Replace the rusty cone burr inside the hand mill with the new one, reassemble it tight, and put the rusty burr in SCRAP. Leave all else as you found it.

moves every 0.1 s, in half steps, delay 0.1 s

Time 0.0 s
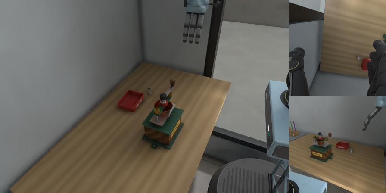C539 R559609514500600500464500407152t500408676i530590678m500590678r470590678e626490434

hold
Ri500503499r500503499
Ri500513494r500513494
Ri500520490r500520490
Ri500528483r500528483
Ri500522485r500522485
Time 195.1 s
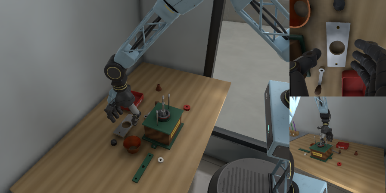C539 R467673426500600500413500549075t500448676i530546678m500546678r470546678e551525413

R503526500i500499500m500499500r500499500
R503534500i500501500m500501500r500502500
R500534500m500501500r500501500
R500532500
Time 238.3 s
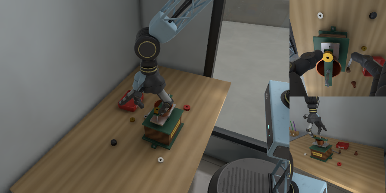C539 R497641405500600500412500547065t500453669i530621660m500542671r470620661e585498403

R463500512
R471502527t500506500r500503497
R485500538t500507500i500503497r500503497
R502502544r500503497
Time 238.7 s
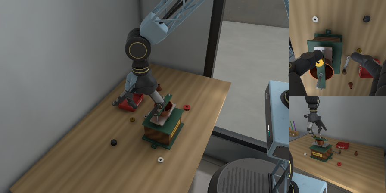C539 R491641407500600500412500548064t500454669i530620661m500542671r470618663e581500404

R519502546t500505499i500503497r500503497
R533502538i500503497
R538502518t500496500i500503497
R541502504t500494501i500503497
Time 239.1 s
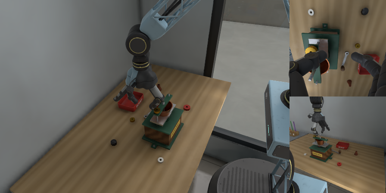C539 R494641415500600500412500548055t500463667i530618663m500542671r470616665e584499407

R537502488t500492502r500506495
R531502471t500491502
R514502460t500491502
R498500456t500492502i500506495r500505496
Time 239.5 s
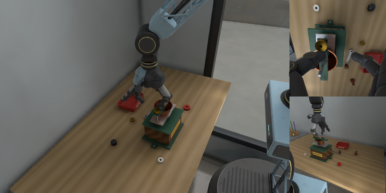C539 R501641411500600500412500547062t500456669i530615665m500542671r470618663e588497405

R484502462r500505496
R474500469t500499500r500505496
R466500483t500501499i500505496r500504496
R463500495t500503499i500505496
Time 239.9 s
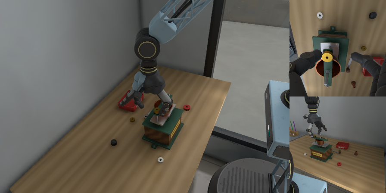C539 R497641405500600500412500547068t500451670i530618663m500542671r470622659e585498403

R466500512t500505499i500505496
R473500527t500506499i500504496
R486500540t500507498
R502502547t500508498
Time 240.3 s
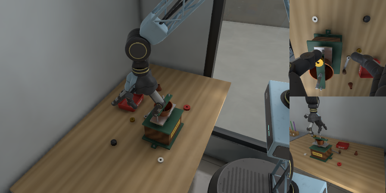C539 R490641407500600500412500548066t500452669i530623658m500542671r470624657e581500404

R522502546t500506499
R533502538
R538502518t500497501
R541502504t500495502
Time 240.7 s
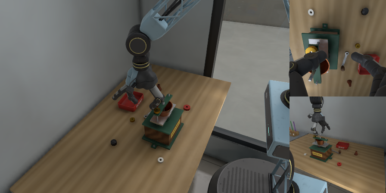C539 R494641414500600500412500548056t500463666i530624657m500542671r470624657e584499407

R538502487t500493503
R532502473t500492503
R517502460t500491503
R502502458t500491502
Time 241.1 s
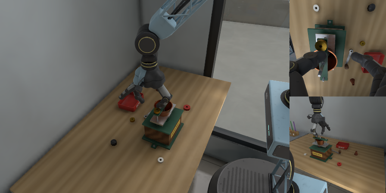C539 R500641413500600500412500547059t500459668i530624657m500542671r470624657e588497405

R494502469t500494501
R496502487t500498500
Rt500502499
Rt500504499
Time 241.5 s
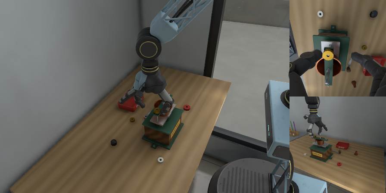C539 R500641407500600500412500547067t500452670i530624657m500542671r470624657e588497404

Rt500504499
R494500494
R484500487t500503499
R473500485t500504499
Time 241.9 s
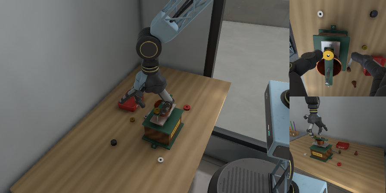C539 R499641407500600500412500547065t500454669i530624657m500542671r470624657e587497403

R465500491
R463500503t500505499
R466500517t500506499
R476500530500500500500
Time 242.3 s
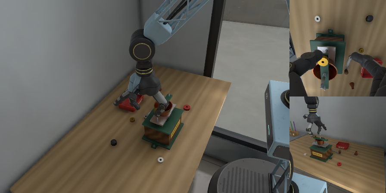C539 R493641405500600500412500548065t500453669i530624657m500542671r470624657e582500403

R489500540t500506499
R506502542
R520502539
R529502528t500498501
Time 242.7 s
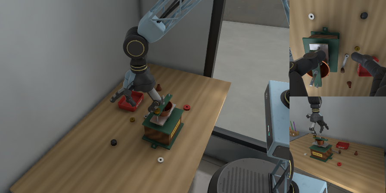C539 R491641412500600500412500548057t500462667i530624657m500542671r470624657e582500406

R534502519t500496502
R538502507t500494502
R538502492t500492502
R532502476t500492502
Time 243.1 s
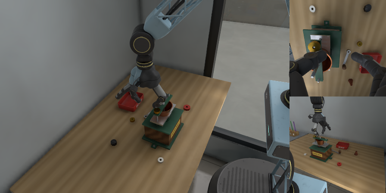C539 R497641415500600500412500548056t500462667i530624657m500542671r470624657e586498406

R519502463t500491502
R514502463t500492502
R514502472t500495501
R518500479
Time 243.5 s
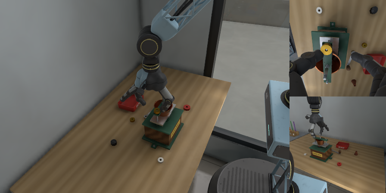C539 R501641409500600500412500547065t500453670i530624657m500542671r470624657e589496404

R521500479t500502499
R517500480t500504499
R510500487t500504499
hold
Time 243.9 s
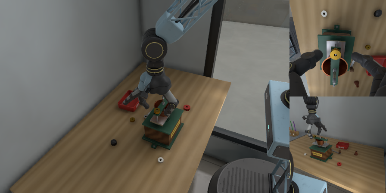C539 R505641405500600500412500548065t500454669i530624657m500542671r470624657e591495403

hold
hold
Rt500504495m500496495
Rt500505493m500495493
R500502500t500504493m500495492
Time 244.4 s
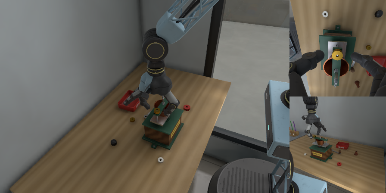C539 R505641405500600500412500548054t500460664i530624657m500537665r470624657e591495403

Rt500503495m500496493
R500502500m500496496
R500502500t500501498m500496498
Rt500501498m500495500
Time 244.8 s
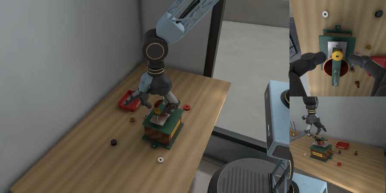C539 R505642405500600500412500548047t500463659i530624657m500533660r470624657e591495403

Rt500502499m500495500
Rt500503500m500495500
R500500500500494500500t500504500m500495500
R500500500500462500500m500495500
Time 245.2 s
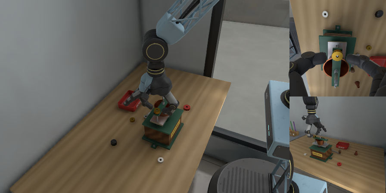C539 R505642405500600500411500547038t500465658i530624657m500527660r470624657e591495403

R500500500500426500500t500503500m500495500
R499500501500406500500t500506500m500495500
R500500500500404500500m500495500
R500500500500404500500t500505500m500495500
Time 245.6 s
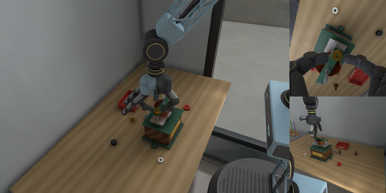C539 R504642405500600500400500491028t500470658i530624657m500521660r470624657e590496407

R501500499500402500500t500504500m500495500
R501500499500416500500t500504500m500495500
R501500499500452500500t500505500m500499500
Rt500505500
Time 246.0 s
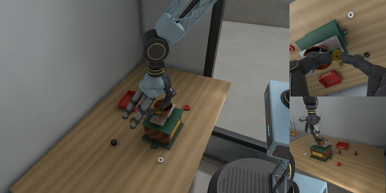C539 R504642404500600500420500440020t500475658i530624657m500518660r470624657e591496411

R501502501t500505500
R501502501499504499500t500505500
Rt500501499i500499501m500496499r500499501
R500502500500504500500t500502498i500495504m500493497r500495504
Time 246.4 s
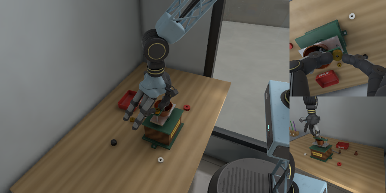C539 R505642405500600499420500440018t500478659i530624657m500519661r470624657e591496411

Ri500493506r500493506
R500502500500516500500i500493506r500493506
R501502501500548500500t500503498i500493505r500493505
R501502501500580500500t500504498i500492506m500493497r500492506
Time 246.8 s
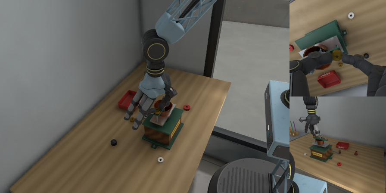C539 R505642404500600500412500452018t500477658i530617664m500518660r470616664e591496410

R501502501500594500500i500492505m500492497r500492505
R501502501500598500500t500505498i500492505m500491496r500492505
R501502501500598500500t500505497i500492505m500490495r500492505
R501502501500598500500t500506497i500492505r500492505
